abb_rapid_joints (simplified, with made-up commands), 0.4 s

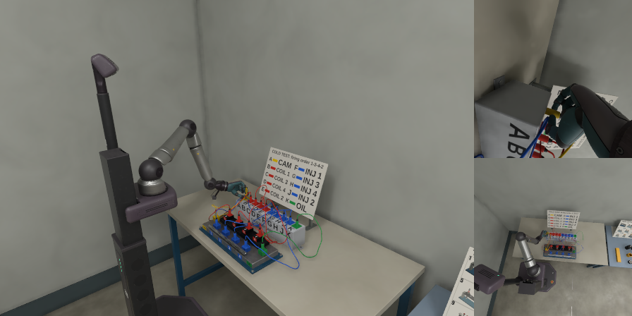R joints -25 66 -19 108 46 -56 -66, 591 -83 115, 32 -86 -40, 94 33 4, 2, tips 17 34 106, 19 57 109, 6 45 63, -10 43 56, -22 42 51. Torso joints 806. Base. Camera -397 -1322 903, 56 76 -32, 79 -61 -4
MoveAbsJ [-25.3,66.5,-18.9,108.3,45.7,-55.9,-65.7], v10, fine, tool0;
g_MoveTo 2.0;
Set_thumb [17.5,34.0,106.3];
Set_index [18.7,57.0,108.8];
Set_middle [6.4,44.9,62.7];
Set_ring [-9.8,42.9,55.9];
Set_little [-22.4,42.3,50.9];
Set_torso [805.6];
Set_base [0.0,0.0,0.0];

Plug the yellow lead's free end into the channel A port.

MoveAbsJ [-25.3,66.6,-18.9,108.2,45.7,-55.9,-65.7], v10, fine, tool0;
g_MoveTo 15.8;
Set_thumb [17.3,26.2,106.5];
Set_index [17.4,69.0,107.4];
Set_middle [6.4,43.8,72.1];
Set_ring [-9.8,40.6,65.3];
Set_little [-20.8,38.6,57.8];
